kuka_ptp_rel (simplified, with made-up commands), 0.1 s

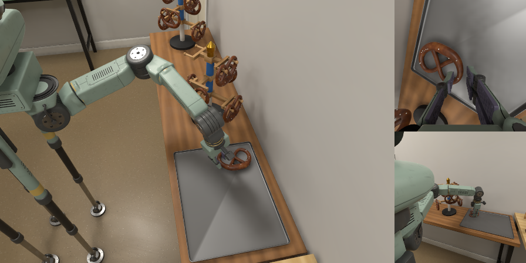R joints -21 105 95 89 89 86 -5, 793 -192 52, 23 12 -97, -86 -44 -26, 27. Torso joints 602. Base. Camera 599 -762 871, 12 66 -74, 98 -19 0

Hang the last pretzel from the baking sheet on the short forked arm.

PTP_REL {A1 0.10, A2 -0.52, A3 0.50, A4 -0.26, A5 0.47, A6 -0.48, A7 0.10}
